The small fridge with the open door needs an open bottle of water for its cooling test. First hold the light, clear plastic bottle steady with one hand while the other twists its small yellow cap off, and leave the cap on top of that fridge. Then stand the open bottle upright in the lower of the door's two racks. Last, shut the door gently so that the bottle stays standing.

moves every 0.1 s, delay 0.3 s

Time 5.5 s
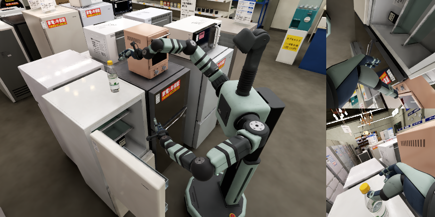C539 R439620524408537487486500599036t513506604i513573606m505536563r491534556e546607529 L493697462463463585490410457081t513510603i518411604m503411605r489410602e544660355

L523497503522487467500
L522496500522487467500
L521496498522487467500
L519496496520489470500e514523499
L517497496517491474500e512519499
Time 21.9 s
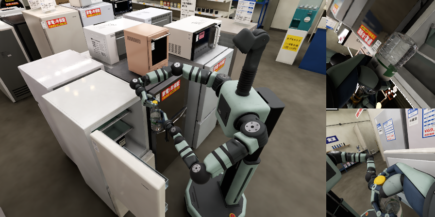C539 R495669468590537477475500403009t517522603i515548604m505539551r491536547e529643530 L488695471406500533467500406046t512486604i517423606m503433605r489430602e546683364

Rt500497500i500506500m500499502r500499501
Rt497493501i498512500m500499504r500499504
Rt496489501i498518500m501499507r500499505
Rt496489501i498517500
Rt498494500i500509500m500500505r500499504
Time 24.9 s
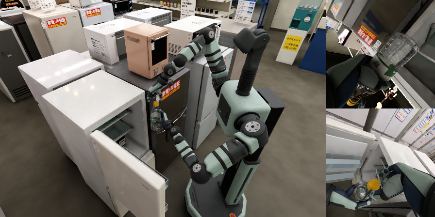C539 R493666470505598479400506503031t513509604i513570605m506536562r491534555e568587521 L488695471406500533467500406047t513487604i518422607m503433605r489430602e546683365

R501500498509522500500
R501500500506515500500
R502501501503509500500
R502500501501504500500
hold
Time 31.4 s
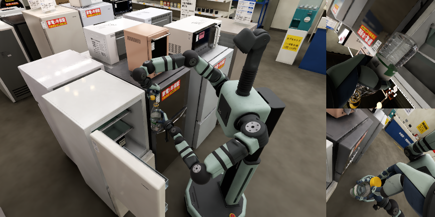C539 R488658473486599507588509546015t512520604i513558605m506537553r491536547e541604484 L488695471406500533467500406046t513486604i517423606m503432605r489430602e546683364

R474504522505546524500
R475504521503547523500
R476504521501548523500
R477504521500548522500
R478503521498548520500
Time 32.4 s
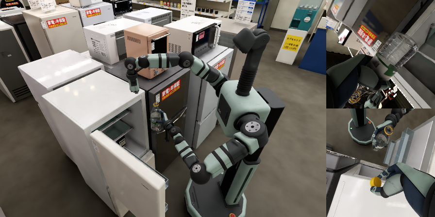C539 R460661496482575564516566427015t512520604i513558605m506537553r491536547e536609491 L488695471406500533467500406046t513486604i517423606m503432605r489430602e546683364

R477501515486547518500
R476500515484547518500
R476500514481546517500
R476499513479544517500
R478500511478540516500e491521508
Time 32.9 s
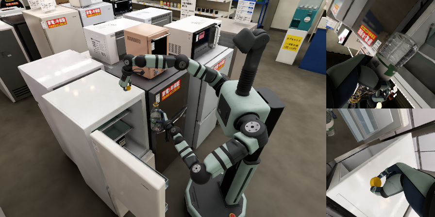C539 R448663505509586551434543439015t512520604i513558605m506537553r491536547e532616497 L488695471406500533467500406046t513486604i517423606m503432605r489430602e546683364

R481502509480535515500e492518507
R486508507484528512500e494515506
R491514504488519509500e497511507
R496518502493510505500e498508510
R500518500497504502500
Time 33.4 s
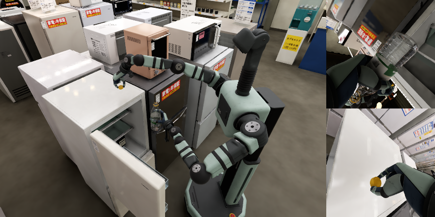C539 R435665509505599509400506494015t512520604i513558605m506537553r491536547e527624502 L488695471406500533467500406046t513486604i517423606m503432605r489430602e546683364

R503515499
R504510499
R504504499t502515496
hold
hold
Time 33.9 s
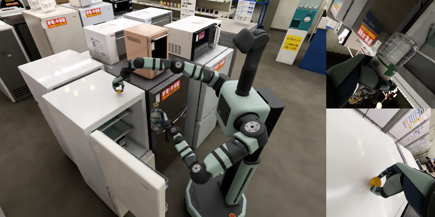C539 R432673510500600500400500507015t512520604i513558605m506537553r491536547e527627508 L488695471406500533467500406046t513486604i517423606m503432605r489430602e546683364

hold
hold
hold
R505500498
hold
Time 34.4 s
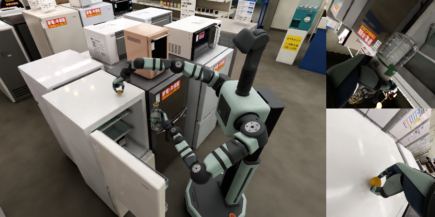C539 R432674510500600500400500507015t513520604i513558605m506537553r491536547e527627508 L488695471406500533467500406046t513486604i517423606m503432605r489430602e546683364

R505499499
hold
hold
hold
R503500499
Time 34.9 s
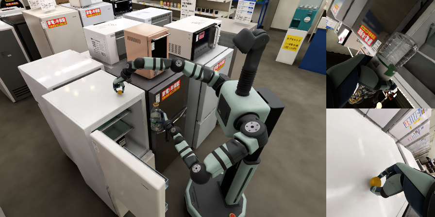C539 R432674510500600500400500507015t513520604i513558605m506537553r491536547e528626509 L488695471406500533467500406046t513486604i517423606m503432605r489430602e546683364

R503502499
R503503500
R503503500
R503503499
R503503499
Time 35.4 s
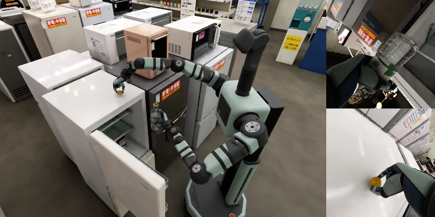C539 R432675510500600500400500507015t513520604i513558605m506537553r491536547e528626510 L488695471406500533467500406046t513486604i517423606m503432605r489430602e546683364

R503503500
R503503500
R504503499
R504503499
R503499499
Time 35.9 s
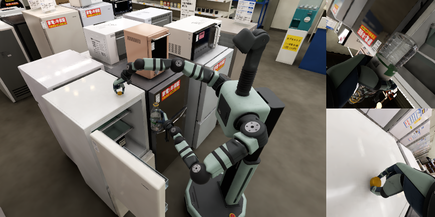C539 R432676510500600500400500507015t513520604i513558605m506537553r491536547e527626510 L488695471406500533467500406046t513486604i517423606m503432605r489430602e546683364

hold
hold
hold
hold
hold
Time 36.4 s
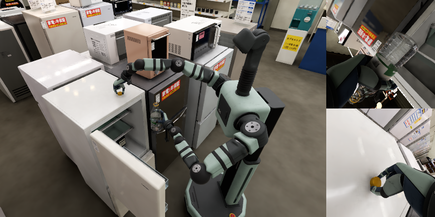C539 R432677510500600500400500507015t513520604i513558605m506537553r491536547e527627511 L488695471406500533467500406046t513486604i517423606m503432605r489430602e546683364

Rt502512497i501487496 L502500498500499500500
Rt501505499i501494499 L503502496500498500500
Rt499500500i500501500 L504504494500497500500
Rt499500500 L504505492500497500500
Rt499500500i500501500 L504506490500495500500
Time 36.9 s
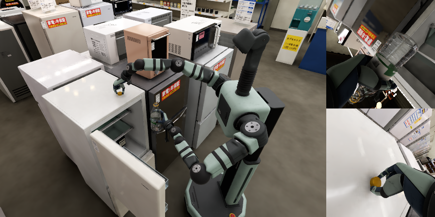C539 R432677510500600500400500507015t514519604i513558605m506537553r491536547e527627511 L488695471405500532468500405046t513486604i517423606m503432605r489430602e546684364

Rt500499500 L504507489500494500500
Rt500498500i500502500 L504505492
Rt500494500i500506500m500500502r500499502e497507496
R503499500t500491500i500509500m500500505r500499504e496509494 L502499498500499500500
R503497500t500492500i500509500m500498506r500498505e497506494 L504504494500496500500
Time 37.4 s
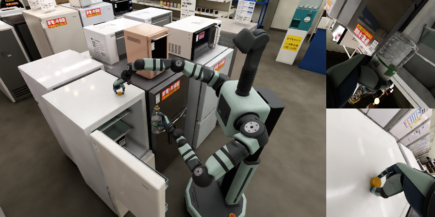C539 R432677510500600500400500507018t513518605i513560606m506537553r491536547e527627511 L490699466403500525475500403046t513486604i518423606m503432605r489430602e548687363

R503494500m500499506r500499505e498503494 L506509487500493500500
R504489499m500500505r500499504e499500492 L508513481500491500500
R505485498e499500490 L508514479500489500500
R505482494500500501500r500500502e499499490 L509516478500488500500
R505481490499499501500e501495492 L509517477500488500500
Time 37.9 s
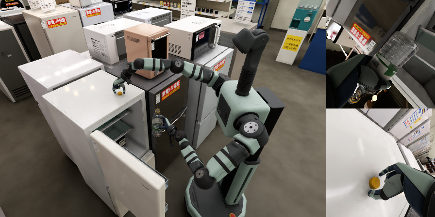C539 R432676510500600500400500507032t513509605i513570606m506536559r491534553e527628510 L491701462402500518482500402046t513486604i518423606m503432605r489430602e551689362

R508483480499497502500e505488500 L508517476500488500500
R511485469499495504500e507484507 L508517476500488500500
R513487456499493505500e510484511 L509517477500487500500
R515489447498491506500e508486509 L509517477500487501500
R516490441498490507500 L509517477500488501500
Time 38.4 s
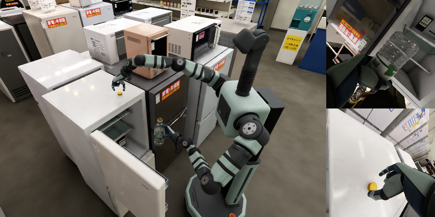C539 R434667504498600499400498504033t513508605i513571606m506537562r491534555e528623508 L494711450400500497503500400046t513486604i518423606m503432605r489430602e559698360

R516491440497490507500 L508517477500488500500
R515492439497491507500 L507517477500487500500
R515491438497490507500 L507517477500487500500
R515491439498490507500 L508517477500488500500
R515491440498490507500 L508517477500488500500t499486498r501503500e520515506
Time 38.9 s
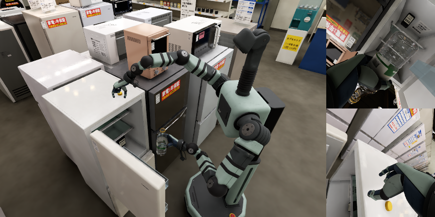C539 R440662475487599494402486488033t513508605i513571606m506537562r491534555e533615512 L498720437403500475525500403046t513486604i518423606m503432605r489430602e567706361

R516491440498490508500 L508517477500488500500e527518508
R516491440497490507500 L508517477500488500500e530518509
R515491440497490507500 L508516478500488500500e530516511
R515492440497490507500 L507517478500488500500e529515512
R515492440498490507500 L506516478500488500500e525512513
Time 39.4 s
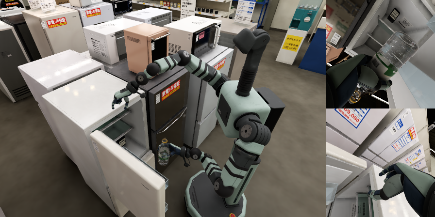C539 R447658443476596487408473472033t513508605i513571606m506537562r491534555e534613505 L502729424411500455545500411046t513486604i518423606m503432605r490430602e578714365

R515492441498490507500 L506515479500489500500e522510513
R514492440497490508500 L506513482500490500500e519508513
R514492441497491508500e501513464 L506512484500491500500e517507512
R515491441498490507500e503515461 L505510487500492500500e514506512
R514492443498491507500e506516459 L504509488500493500500e510504510
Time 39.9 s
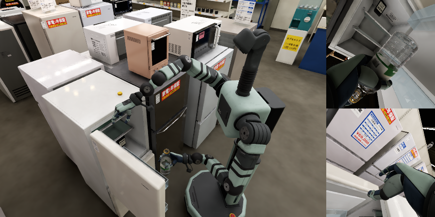C539 R454653411467592478418461458033t513508605i513571606m506537562r491534555e534613489 L505738412422500437563500422046t513486604i518423606m503432605r490430602e592721370

R513493450498492507500 L504507491500495500500e507503508
R512494458498493506500 L503505493500496501500e506502506
R508494471498494504500 L503504495500497500500e506502506
R505496482 L502502497500498500500e505501505
R503498493499498501500
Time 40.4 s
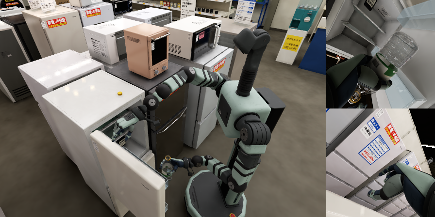C539 R460650382461586469431450447033t513508605i513571606m506537562r491534555e536620469 L507744405431500428572500431046t513486604i518423606m503432605r490430602e599724376

hold
hold
hold
hold
hold
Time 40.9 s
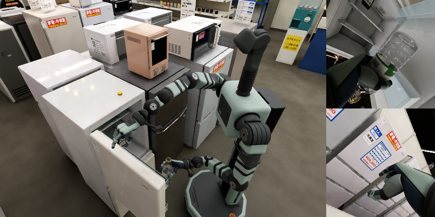C539 R462649374460585466436447445033t513508605i513571606m506537562r491534555e539624461 L508745403432500426574500432046t513486604i518423606m503432605r490430602e601724377

R502499503
R501499504 L500499502
R500498504
hold
hold
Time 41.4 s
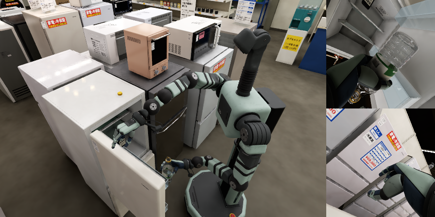C539 R462649374460585466436447445033t513508605i513571606m506537562r491534555e539624462 L508745403432500426574500432046t513486604i518423606m503432605r490430602e601724377

hold
Rt506491500i503498500m499498500r500499501
Rt506493501m499501504r500500504
Rt505491500i503498500m499501504
Rt505491499i502498500m500501504r499501504
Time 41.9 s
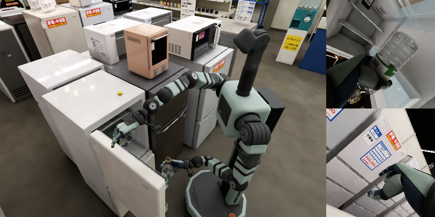C539 R461648375460585465436447445033t513508605i513571606m506537562r491534555e539624462 L508745404432500426574500432046t513486604i518423606m503432605r490430602e601724378

Rt505490498m500501504r499501504
Rt505491498m500501504r499501504
Rt505492498m500502504r500501504
Rt505493498m500502504r500501504
Rt505492497m500502504r500501504
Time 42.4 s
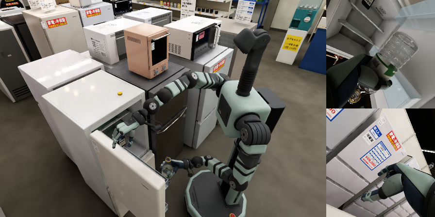C539 R461648375460585465436447445047t522493604i517568606m505537568r490534561e539624462 L508745404432500426574500432046t513486604i518423606m503432605r490430602e601724378

Rt506494497m500502504r500502504
Rt507496497m500502504r500502504
Rt507498498m500502504r500502504
R502500502t506499498m500503504r500502504
R502503502t505500499m499503504r500502504e500506498 L501502501e500505501
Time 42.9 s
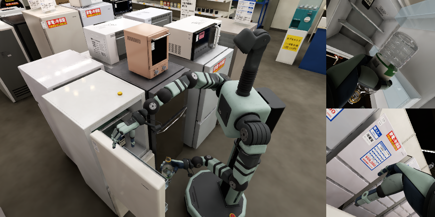C539 R461648375460585465436447445059t530482600i517568606m505540574r490536568e539624462 L508745404432500426574500432046t513486604i518423606m503432605r490430602e601724378

R502510502t505500499m499503504r500502504e500513498 L501509501e500512501
R502518502m499503504r500503504e500520498 L501517502e499519501
R501524502t506500498m499503503r500503504e499524499 L501524501e498522502
R501527502t507500498m499504503r500503504e498526500 L501527501e498523503
R501525502m500504503r500503503e498525500 L501525501e499522502
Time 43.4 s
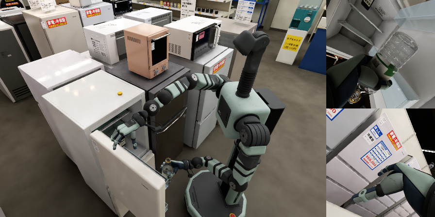C539 R461652375460585465436447445062t539481597i517568606m504544580r490539574e539626462 L508748404432500426574500432046t513486604i518423606m503432605r490430602e602726378

R502522502t505500499m500504503r500503503e500524499 L501521501e499522501
R502520502t506501498m500504503r500503503e500523499 L501520501e499522501
R502519502t506501498m500504503r500504503e501523498 L501519501e499522500
R502520502t507501497r500504503e500523498 L501520501e499522501
R502520501t506500497m501502502r500504503e500524498 L501520501e499522500
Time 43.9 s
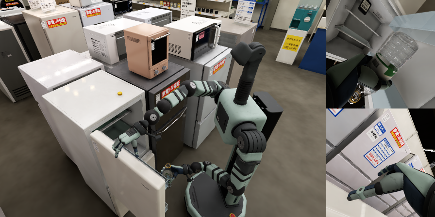C539 R461665375460585465436447445065t547481595i517568606m503550585r490543579e538637463 L508761404432500426574500432046t513486604i518423606m503432605r490430602e601738378

R502519502t505500497m501501502r500504503e500523498 L501518501t500486498m501507499r499502500e499521500
R502513502t504500498r500504503e502521497 L500513501e498520498
R503511500m500501502r500504503 L500506500
R503509497501500501500t501498498m500501502
R502507496t501497498r500502502
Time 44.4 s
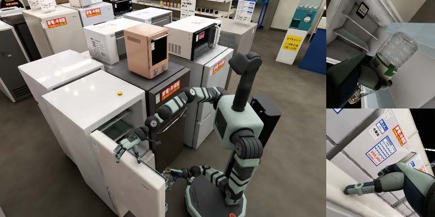C539 R461674376460585465435447446063t559485591i517568606m504554589r490549584e539648463 L508771404432500426574500432046t513486604i518423606m504432605r489430602e602749378

Rt501498498m500501502r500501502 L501500500
Rt501499499
Rt503497496m499497501r499497501
Rt502494496m500497501r500497501
Rt502493494m500502502r500502502
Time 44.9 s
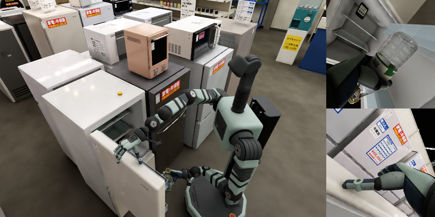C539 R461675375461585465435448445062t566487587i517568606m504555592r490553588e539651462 L508772404432500426574500432046t513486604i518423606m504432606r489430602e601752378

Rt503493494m500504502r500504502
R502502500t504495494m500504502r500504502
Rm500502502r500502502
Rt506500493
Rt509503491m500501502r500501502
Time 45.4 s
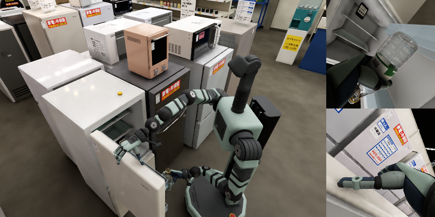C539 R461676375460585466435447445066t573484580i517568606m504556594r490554590e539651462 L508772404432500426574500432046t513486604i518423606m504432606r489430602e601752378

Rt509505492m500501502r500501502
Rt505505497m500501502r500502502
Rt504504497m500502502
Rt504504496r500502502
Rt504503495m500502502
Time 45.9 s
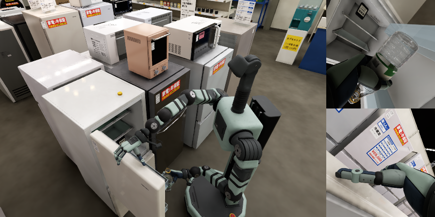C539 R461676375459585466435447445062t584488570i517568606m504559597r490556593e539651462 L508772404432500426574500432046t513486604i518423606m504432606r489430602e601752378

Rt504502496
Rm500502502r500502501 L500500499499499501500
Rt502502498r500502501 L498500497497499503500i500504501m500507499r501503500
Rt503500495m500502501r500502501 L496500494495500505500
Rm500502501r500501501 L494500491493500507500
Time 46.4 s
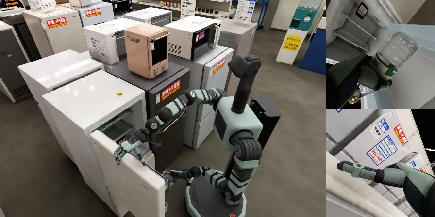C539 R461676375459585466435447445057t589495565i517568606m504561600r490558595e539651462 L508772404432500426574500432046t513486604i518423606m504432606r489430602e601752378

Rt503501495m500502501r500501501 L492501487491500508500
Rt503502495m500501501r500501501 L490501485490500509500
Rt503502495m500501501r500501501 L488501483491500508500
Rt503502495m500501501r500501501 L487500482493500506500
Rt503502495m500501501r500501501 L486500481496500503500
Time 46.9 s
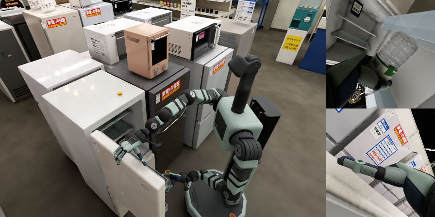C539 R461676375459585466435447445058t593495559i517568606m504564602r490561597e539651462 L504773399434484427574500433046t513486604i518422606m504432606r490430602e599752378

Rt503503494m500501501r500501501 L485500481
Rt503503494m500501501r500501501 L487501484
Rt503502493m500501501r500501501 L490501486
Rt503503493m500501501r500501501 L494503491
Rt502503493m500501501r500501501 L496504495501500500500
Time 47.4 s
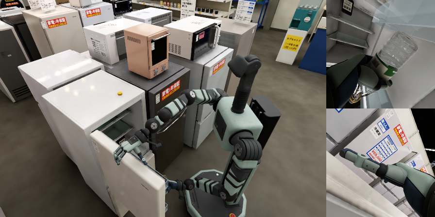C539 R461676375459585466435447445054t598500551i517568606m504566604r490563599e539651462 L497773389435472429574500433046t513486604i518422606m504432606r490430602e594751377

Rt502503494r500502501 L497507498502500499500
Rt501503495 L498510498503500498500
Rt501502498r500502501 L498511497505500496500
Rt501501498 L497511496506500495500
L496510494507500494500
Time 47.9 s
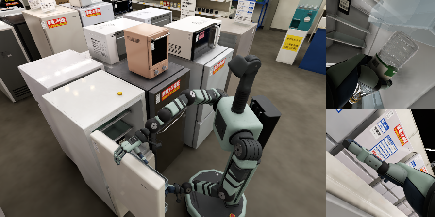C539 R461676375459585466435447445051t601504541i517568606m504567605r490565600e539651462 L494776385435474428574500433046t513486604i518422606m504432606r490430602e591751377

Rt501502495r500502501 L495510494508500493500
Rt501502494 L495511494508500493500
L496512495507500494500
Rt501502497 L497514496506500495500
L498514497505500497500
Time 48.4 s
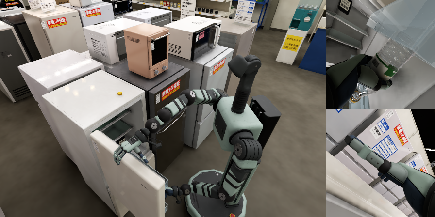C539 R461676375459585466435447445048t603506536i517568606m504567605r490567602e539651462 L491783382433490426574501433046t513486604i518422606m504432606r490430602e591750375

Rt500501498 L499513499503500498500
L500511500
L501507500501500499500
L501504501
Rt500501499 L501502501500500500500
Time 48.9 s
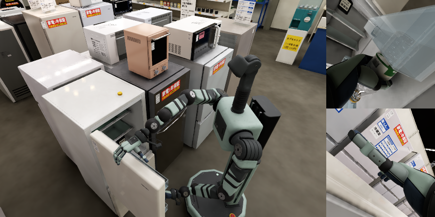C539 R461676375459585466435447445046t604509531i517568606m504567605r490568602e539651462 L489791380433501426574502433046t513486604i518422606m504432606r490430602e590750376

hold
Rt500501499
Rt501501499
Rt501501499
Rt500500499 L501499501
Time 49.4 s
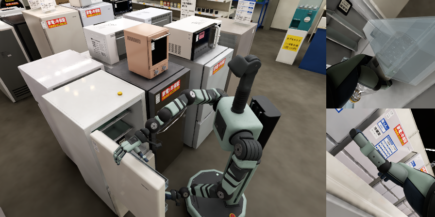C539 R461676375459585466435447445045t603510530i517568606m504567605r490568602e539651462 L490793380433501426574502433046t513486604i518422606m504432606r490430602e589750378

Rt500498502 L501501501
L501502501
Rt500499502 L500502501
L500502501t501487498m499507499
L501502501
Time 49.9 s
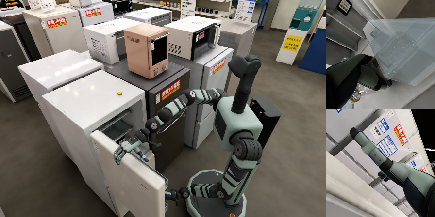C539 R461676375459585466435447445045t604510530i517568606m504567605r490568602e539651462 L490794380433501426574502433046t513486604i518422606m504432606r490430602e589751379

L501502500
L501503500
L501499501
hold
hold
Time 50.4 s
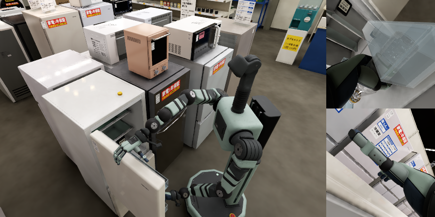C539 R461676375459585466435447445046t604509531i517568606m504567605r490568602e539651462 L489795380433501426574502433046t513486604i517422606m503432606r490430602e589751380

hold
hold
hold
Lt501490499i500504501m500504499r500501500
Lt500497500i500501500m500501500
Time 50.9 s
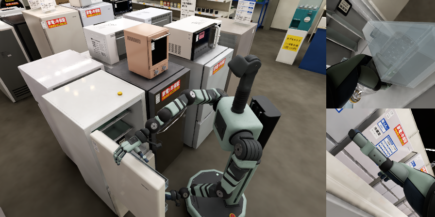C539 R461676375459585466435447445046t604509531i517568606m504567605r490568602e539651462 L489795380433501426574502433046t513486604i518422606m503433606r490430603e589751380

Lt500501500i500499500m500499500r500499500
hold
Lm500499500r500499500
Lt501500500i500500501m500499500r500498500
Lt500502500i500498500m500496500r500496500
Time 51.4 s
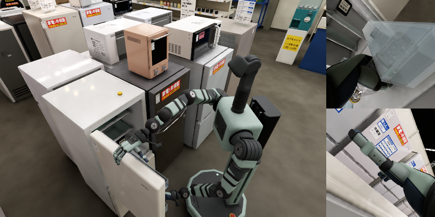C539 R461676375459585466435447445046t604509531i517568606m504567605r490568602e539651462 L489795380433501426574502433050t513488604i517420606m503431606r489430603e589751380

Lt500510500i500494498m500491499r500492500
Lt500516500i500494498m500487499r500490500
Lt500518499i500493498m501487500r500489500
Li500497499m501489500r500489499
Lt500505499
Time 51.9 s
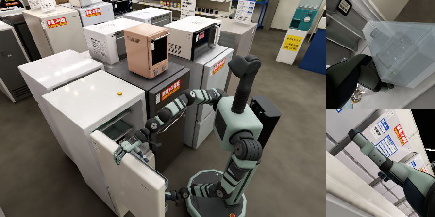C539 R461676375459585466435447445046t604509531i517568606m504567605r490568602e539651462 L489795380433501426574502433062t513495604i517415605m503425606r489423603e589751380

hold
Lr500499500
hold
hold
hold
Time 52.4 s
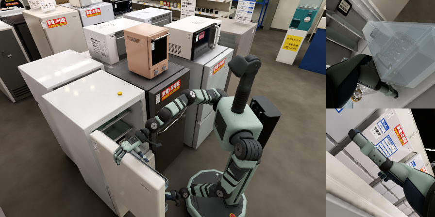C539 R461676375459585466435447445046t604509531i517568606m504567605r490568602e539651462 L489795380433501426574502433081t513510603i518410604m504412605r489411602e589751380

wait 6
Li500501501
L502498501
L505498505
L509498509
L515498517
